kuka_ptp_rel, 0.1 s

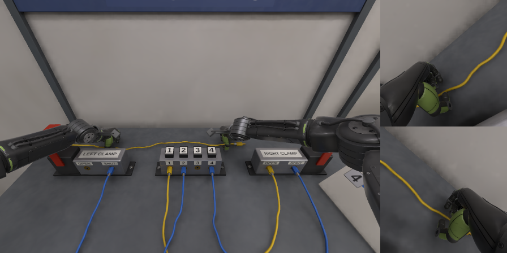R joints 94 25 -122 72 60 -37 69, 663 -152 3, 8 0 -100, 100 6 8, 15, tips 17 26 106, 17 68 108, 6 43 75, -10 40 67, -22 39 59. L joints 84 48 -103 70 70 -34 33, 650 336 3, 7 -1 -100, -100 6 -7, 15, tips 17 -26 106, 17 -68 108, 6 -43 74, -10 -40 66, -21 -39 60. Torso joints 370. Base. Head 0 37. Camera 111 1 532, 79 0 -61, 0 -100 0

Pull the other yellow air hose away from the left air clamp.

R: PTP_REL {A1 -0.09, A2 -0.08, A3 0.00, A4 -0.18, A5 0.02, A6 0.07, A7 -0.05}
R: GRIP(14.9)
L: PTP_REL {A1 -0.10, A2 -0.03, A3 0.00, A4 -0.10, A5 -0.01, A6 0.11, A7 -0.03}
L: GRIP(14.5)
